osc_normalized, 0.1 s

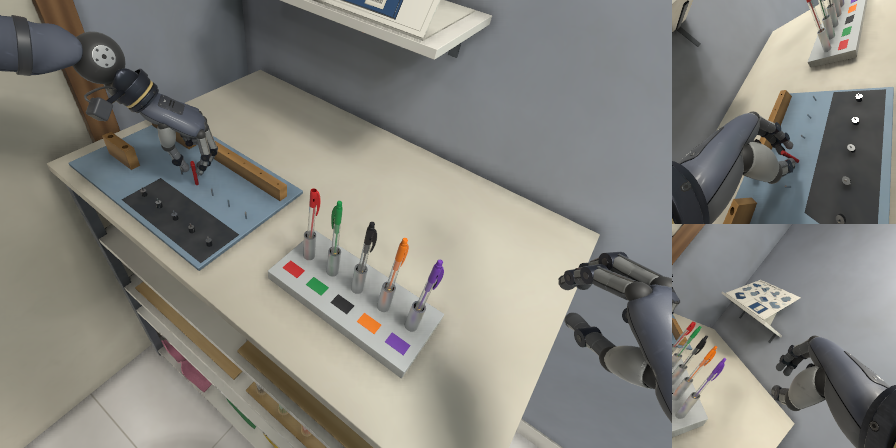R 536 -258 241, 55 49 -68, 50 46 73, 22, tips 15 28 125, 23 66 125, 7 66 126, -10 40 66, -21 39 60. L 542 366 60, 0 0 -100, -71 71 0, 12, tips 15 -34 125, 24 -61 125, 6 -60 125, -9 -41 66, -21 -39 59. Base. Camera 214 -182 553, 58 38 -72, 61 -79 8

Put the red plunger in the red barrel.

[0.000, 0.000, 0.000, 0.000, 0.000, 0.000, 0.54, 0.000, 0.000, 0.000, 0.000, 0.000, 0.000, 0.000, 0.000, 0.000, 0.000, 0.000, 0.000, 0.000, 0.000, 0.000, 0.000, 0.000, 0.000, 0.000, 0.000, 0.000, 0.91, 0.000, -0.015, 0.000, 0.000, 0.015, 0.000, 0.000, 0.013, 0.000, 0.000, 0.000, 0.000, 0.000, 0.000, 0.000, 0.000, 0.000, 0.000]
